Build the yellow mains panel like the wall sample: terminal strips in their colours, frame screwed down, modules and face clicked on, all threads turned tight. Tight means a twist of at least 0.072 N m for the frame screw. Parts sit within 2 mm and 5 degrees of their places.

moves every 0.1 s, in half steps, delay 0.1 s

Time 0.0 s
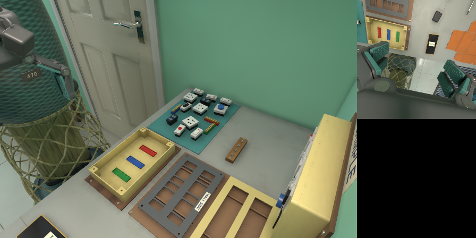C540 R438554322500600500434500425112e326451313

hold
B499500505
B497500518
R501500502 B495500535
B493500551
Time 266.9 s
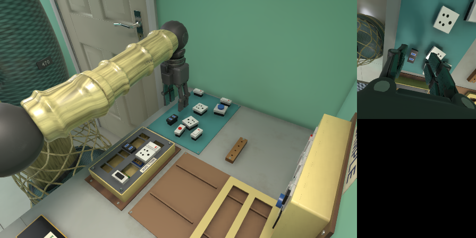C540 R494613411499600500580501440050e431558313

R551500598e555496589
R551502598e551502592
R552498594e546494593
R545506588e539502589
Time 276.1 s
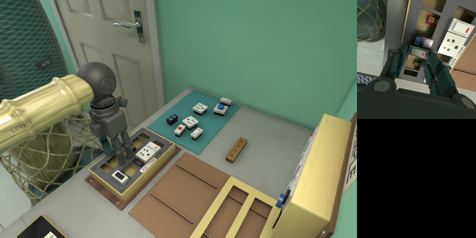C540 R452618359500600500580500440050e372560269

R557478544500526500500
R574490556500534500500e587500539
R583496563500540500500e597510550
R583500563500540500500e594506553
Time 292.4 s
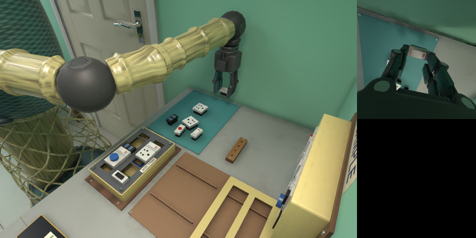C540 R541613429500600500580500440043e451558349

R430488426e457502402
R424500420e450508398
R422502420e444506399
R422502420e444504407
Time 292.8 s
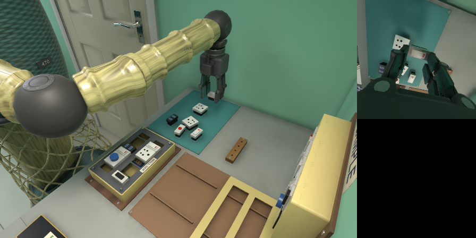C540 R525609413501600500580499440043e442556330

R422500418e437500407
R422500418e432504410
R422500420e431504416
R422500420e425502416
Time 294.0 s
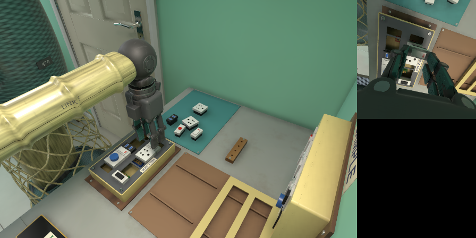C540 R477609363501600500580499440043e391558278

R439516439e417506462
R464526462e448510478
R485534486e479514493
R498524499
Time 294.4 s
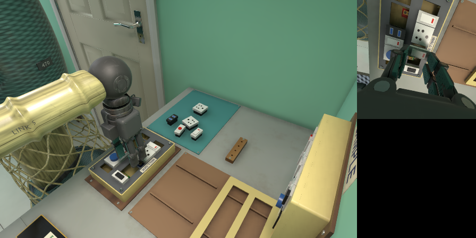C540 R464613350500600500580500440043e374559270

hold
hold
hold
hold
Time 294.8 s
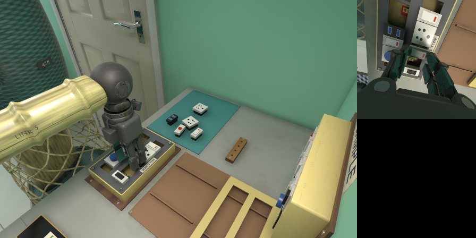C540 R464615350500600500580500440043e374560270

hold
R501498502
hold
R501500502
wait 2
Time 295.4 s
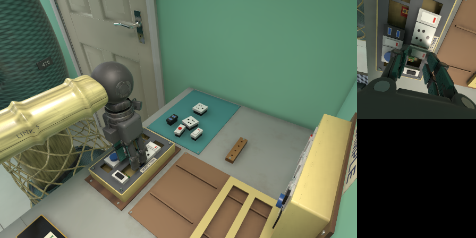C540 R464615350500600500580500440043e374560270

hold
R500506500
R500514500
R500520500
R500522500
R500524500
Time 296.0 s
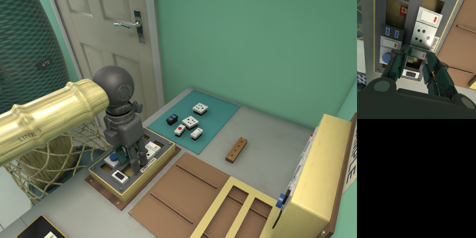C540 R464618350500600500580500440043e374561270

R499524502e496518499
R499522502
R500528500
hold
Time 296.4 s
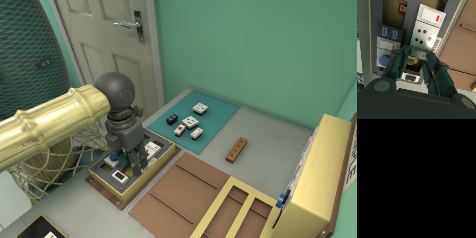C540 R464621350500600500580500440043e374563270

hold
R500520500
R500512500
R500504500
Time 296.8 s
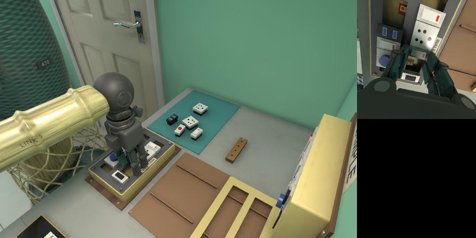C540 R464621350501600500580500440043e374562270

R500496500
hold
hold
R500496500499500502510
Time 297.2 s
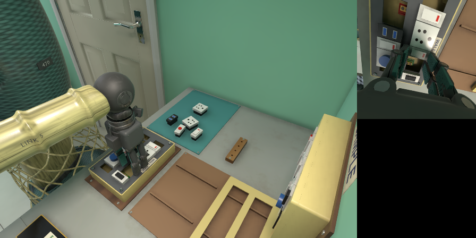C540 R464621350500600500580500440043e374562270

R500496500499500502507
hold
hold
R499490502
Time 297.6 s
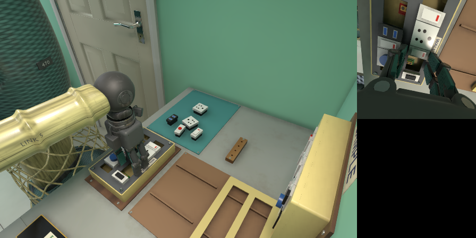C540 R464620350500600500580500440050e374562270

R499474502e502494501
R508466510499488498500e513492505
R519470523495466495500e525490508
R530480537490446491500e543486517
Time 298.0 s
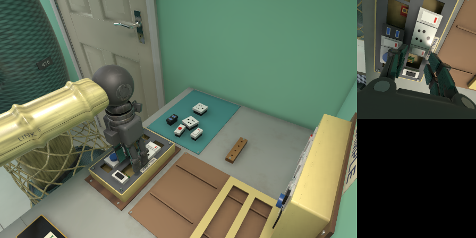C540 R465616350500600500582499443050e375560270

R539492547488432489500e550490521
R542498552488424489500e552494524
R542500552487422488500e548498523
R544500553487422486500e545498524
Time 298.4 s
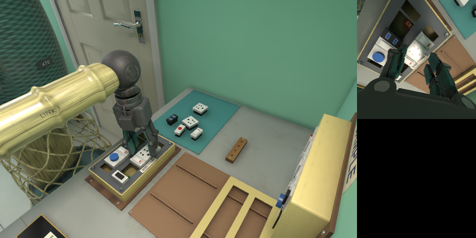C540 R472613359509599494599490488050e385558275

R544500553489420487500e538492520
R544500553489422487500e538492522
R542500552489422487500e534498521
R544498555489422487500e530496518
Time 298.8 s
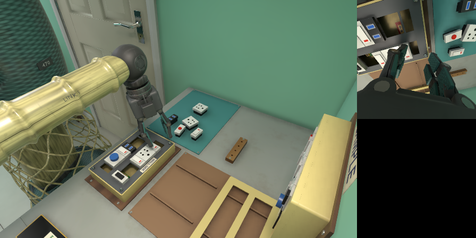C540 R482614371522597495587483546050e394557280

R544500553489422487500e530498520
R544500553489422487500e527496517
R542500552489420487500e525494517
R542500554489420487500e529498522
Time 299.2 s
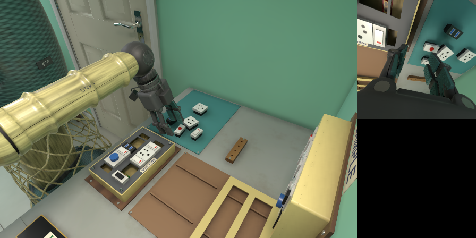C540 R492613382532595502545482588050e402556284

R544498553489422487500e529500522
R542500554489422487500e529498522
R542498552489422487500e531496525
R538504551489426487500e532500527
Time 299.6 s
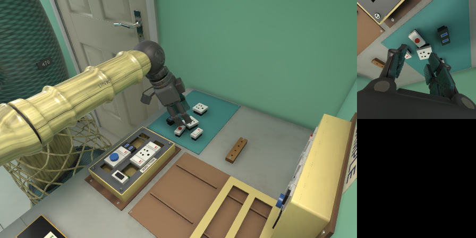C540 R501613394536592514486490599050e408555289

R536512544490434489500e530508526
R525520531494452492500e522516520
R512530516497476495500
R501528504
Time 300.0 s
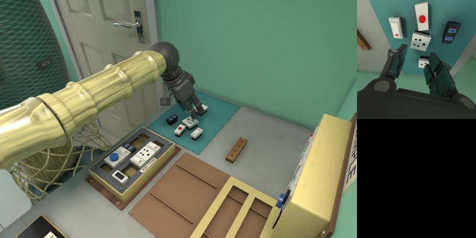C540 R508616404534591525442500581050e415556295

R500514500
hold
hold
hold
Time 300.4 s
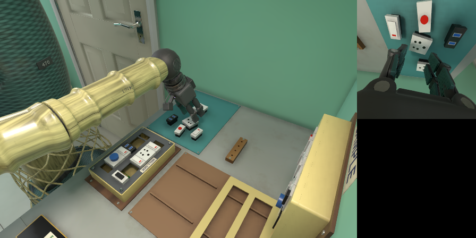C540 R509620404534591525439501579050e415558295

hold
R499510498
R499520498
R499526498e498518499
R500524500
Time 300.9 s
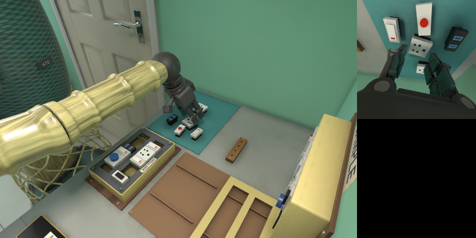C540 R508622404534591525439500579050e415559295

R500516500
hold
hold
R500498500500500500460
R500498500500500500460
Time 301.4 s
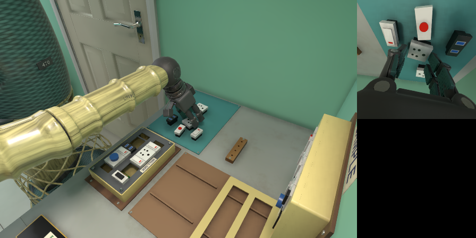C540 R508625404534591525439500579050e415561295

R499500502500500500460
R499500502500500500490
R500500500500500500490
R500500500500500500490
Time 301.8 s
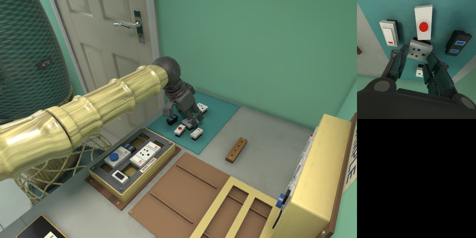C540 R508625404534591525439500579043e415561295

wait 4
R499484502
R499464502e499486498
R498444499e499476498
R495436495500502500500e495470495
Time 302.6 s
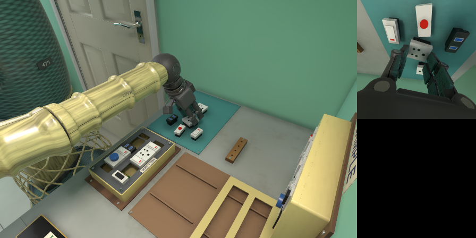C540 R508621404534591526439500579043e415559295

R489438487500516500500
R479452476500532500500
R471472461500554500500e476474479
R464486449499572502500e476486479
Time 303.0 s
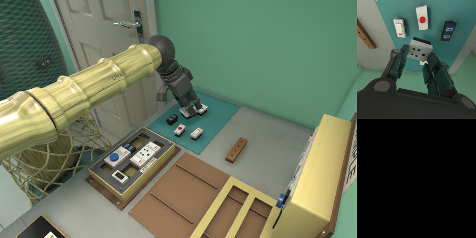C540 R506609401537590521449500586043e412552292

R457496443499582502500e480490482
R455496441500584500500e486488490
R453500442498584499500e490494491
R452502440498584501500e493498494
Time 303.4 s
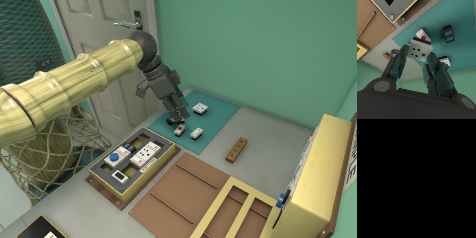C540 R497607389542591499504499600043e407549289

R453500440498584501500e497496495
R452500440498584501500e500502500
R451498442498584501500e495496495
R451504442499582502500e496464499
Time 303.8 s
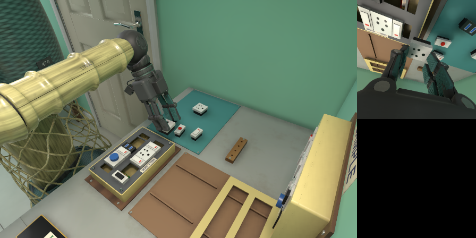C540 R487607376534591474562499578043e406549287

R452498440499584502500e493410502
R451494444500584500500e490382508
R449500443499584502500e486412507
R451496442499584502500e479428501
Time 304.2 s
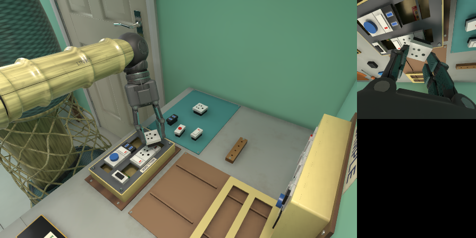C540 R476607363513591460596499528043e403534287

R452500440499584502500e471444492
R452500444500582500500e467450491
R457506452499576502500e469476486
R463514459501566502500e470504480
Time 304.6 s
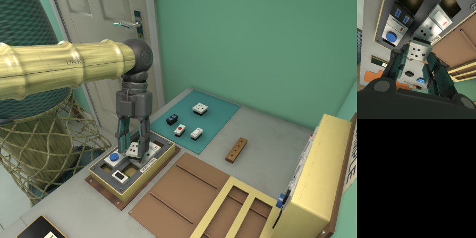C540 R465607350487591460595499468043e397521286

R478528474502538501500e483518485
R492532490500514500500e498518493
R500520500
R501508502
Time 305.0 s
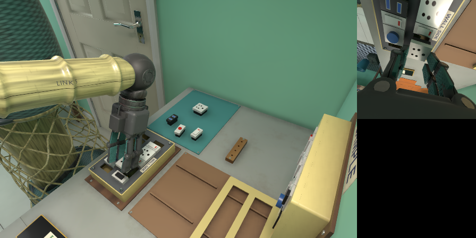C540 R460612344475591467580500440043e393524283

hold
hold
R499506502
R498512501
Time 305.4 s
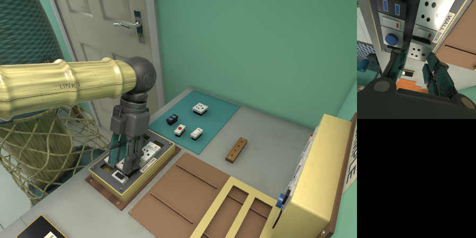C540 R460614344475591466580500440043e394524283

R498518501
R500522500
R500526500
R499526498e504520499
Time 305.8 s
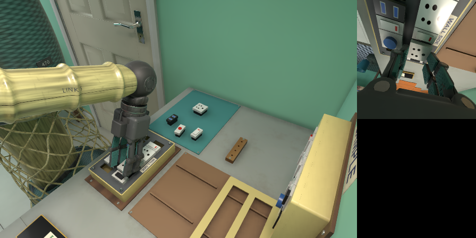C540 R460616345475591466580500440043e395525283

R497522497
R495526495
hold
hold
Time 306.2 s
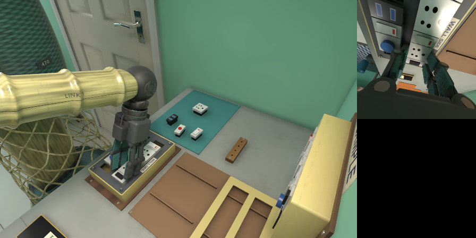C540 R460619345475591467580500440043e395527283

R497520497
R497512497
R498504499
R498496499
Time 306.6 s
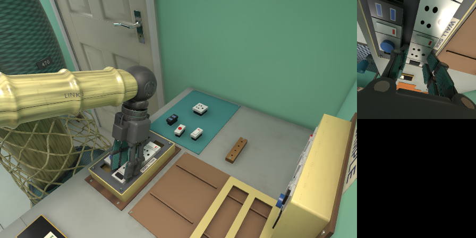C540 R460619345475591467580500440043e395527283

hold
hold
R500496500498500501510
R500496500498500501507
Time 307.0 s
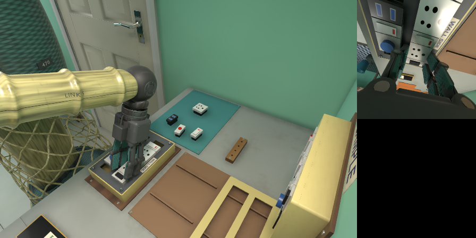C540 R460619345475591467580500440043e395526283

hold
R499498502500500500500
R499492502
R500478500e493496496
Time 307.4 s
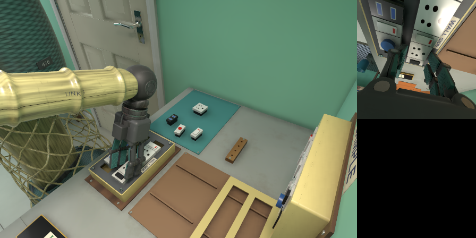C540 R460619345475591466580500440050e395526283

R511472513501512496500e501494502
R531478539503534488500e523496516
R552486561503552482500e541500527
R565494575504564478500e548506531
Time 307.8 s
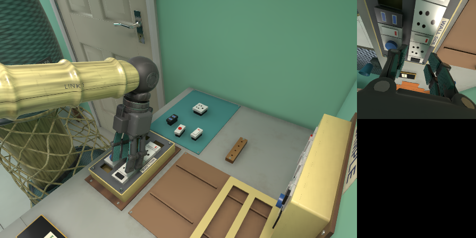C540 R462614347475591469576499435050e396525284

R568500580504570478500e548508531
R568502582506572477500e547510533
R570502580507572475500e541506531
R570500580505572474500e541504533
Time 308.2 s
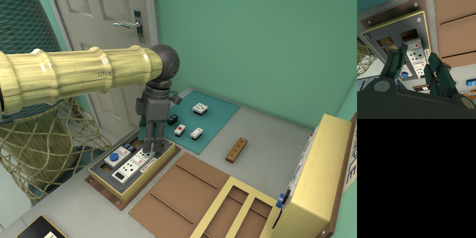C540 R476613362477596483536492407050e407526292

R570500580505572474500e540502535
R570500580507572475500e540500537
R564508572506566477500e538502537
R551520559505552481500e533510531
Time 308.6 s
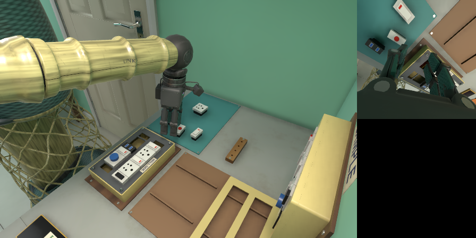C540 R493613382491600497475494403050e417526300

R534530538504534486500
R514536516502516492500
R503528503
hold
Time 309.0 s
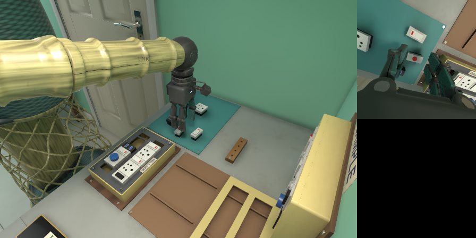C540 R500618390499600500449500414050e422528305

R498502499
hold
hold
hold
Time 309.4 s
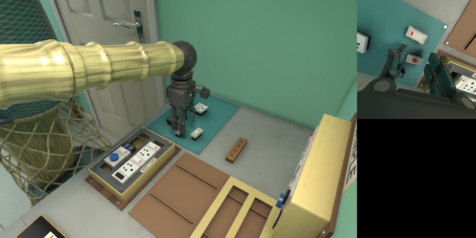C540 R500621390500600500449500414050e422529305

hold
R500500500
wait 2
R500512500
R500524500e507516504
R502528501e506520502
R502524501e504514501
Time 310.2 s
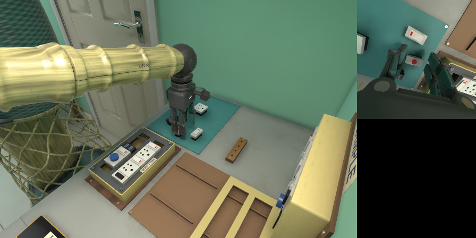C540 R500623390500600500449500414050e423531305

R499514502e502506501
Re502506501
hold
R500500500500500500460
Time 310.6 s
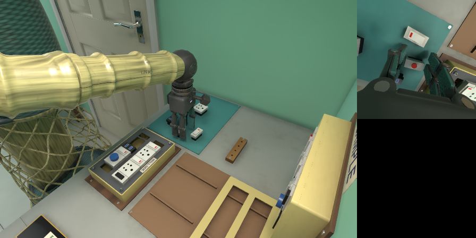C540 R500627390500600500449500414050e423533305

R500500500500500500460
R500500500500500500460
R500500500500500500490
R500500500500500500490
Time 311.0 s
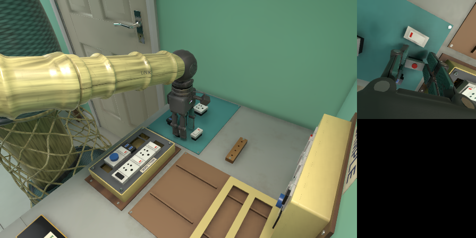C540 R500627390500600500449500414043e423533305

R500500500500500500490
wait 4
R499484502
R499466502
R498448499e494472500
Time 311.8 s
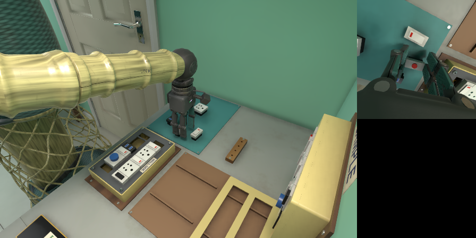C540 R501625390500600500449500414043e423532305

R497440497e490472497
R490442491500490500500e482474489
R483454487500476500500e479480484
R478468482499454502500e478492480
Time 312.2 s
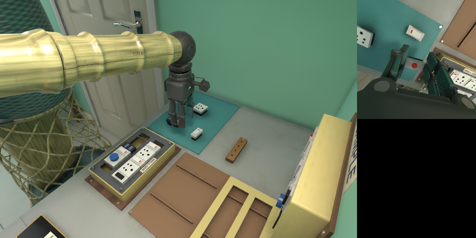C540 R499613389500600500454500411043e420526304

R476482479499434502500e475500475
R473494476500424500500e474510473
R470496474500422500500e471510470
R466498471499422502500e469510469
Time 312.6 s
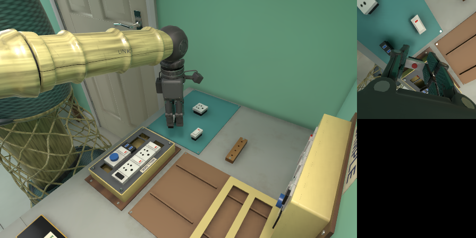C540 R493609384500600500502500400043e415526298

R466500471499424502500e467510469
R466502471500424500500e466508471
R468502471500424500500e468508473
R471508476500432500500e471510476
